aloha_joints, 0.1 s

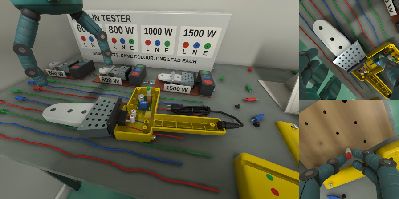R joints 106 79 -125 117 -84 52 75, 358 -328 53, -8 -1 -100, -90 43 7, 10, tips 0 -14 145, 12 13 147, -12 13 146. L joints 90 74 -82 123 -86 78 31, 374 216 148, -1 0 -100, 80 -60 0, 110, tips 0 64 146, 12 -63 147, -12 -63 147. Torso joints 482. Base. Head 14 40. Camera 191 20 247, 75 18 -64, 23 -97 0
[1.573, 1.285, -1.428, 2.151, -1.502, 1.357, 0.542, 0.87, 0.000, 0.064, 0.146, 0.012, -0.063, 0.147, -0.012, -0.063, 0.147, 1.841, 1.373, -2.188, 2.034, -1.470, 0.908, 1.309, 0.08, 0.000, -0.014, 0.145, 0.012, 0.013, 0.147, -0.012, 0.013, 0.146, 0.482, 0.000, 0.000, 0.000, 0.237, 0.697]

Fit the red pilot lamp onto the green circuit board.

[1.573, 1.285, -1.428, 2.151, -1.502, 1.357, 0.542, 0.87, 0.000, 0.064, 0.145, 0.012, -0.063, 0.147, -0.012, -0.063, 0.147, 1.842, 1.373, -2.188, 2.035, -1.470, 0.909, 1.310, 0.02, 0.000, -0.010, 0.145, 0.012, 0.008, 0.147, -0.012, 0.009, 0.146, 0.482, 0.000, 0.000, 0.000, 0.237, 0.697]
